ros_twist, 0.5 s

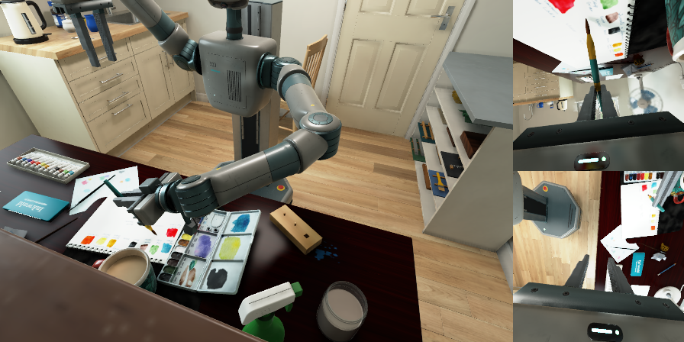R 541 -118 376, 0 0 -100, 100 8 0, 45. L 757 109 129, 11 -91 -40, 99 12 -1, 13. Base. Camera 994 623 610, -67 -37 -64, -49 87 1

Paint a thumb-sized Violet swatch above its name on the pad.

right_twist: {linear: {x: -0.001, y: 0.000, z: 0.000}, angular: {x: 0.00, y: 0.00, z: 0.00}}
right_gripper: {position: 0.045}
left_twist: {linear: {x: -0.003, y: -0.006, z: -0.004}, angular: {x: 0.00, y: 0.00, z: 0.00}}
left_gripper: {position: 0.000}
cmd_vel: {linear: {x: 0.000, y: 0.000}, angular: {z: 0.000}}
